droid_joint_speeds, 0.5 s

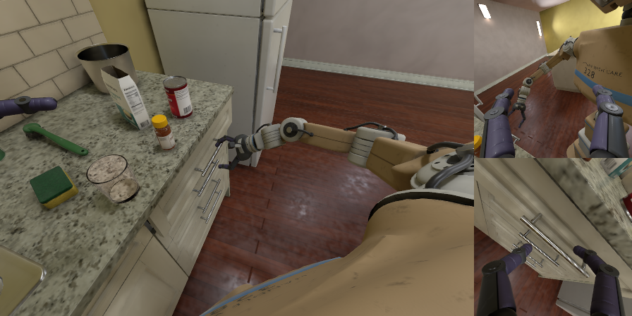R joints 39 48 -52 78 -31 -2 102, 547 -273 972, 61 51 -60, 79 -33 52, 68, tips 0 -43 146, 0 42 147. L joints 79 38 -49 92 -64 57 143, 337 74 1370, -41 -90 -15, -89 43 -13, 126, tips 0 75 146, 0 -74 147. Torso joints 648. Camera 83 -44 1517, 56 -37 -74, -55 -83 0

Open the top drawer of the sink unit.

[0.09, -0.40, -0.11, -0.66, 0.13, 0.19, -0.27, 0.46, 0.000, 0.000, 0.000, 0.000, 0.000, 0.000, 0.00, 0.00, 0.00, 0.00, 0.00, 0.00, 0.00, 0.00, 0.000, 0.000, 0.000, 0.000, 0.000, 0.000, 0.000]
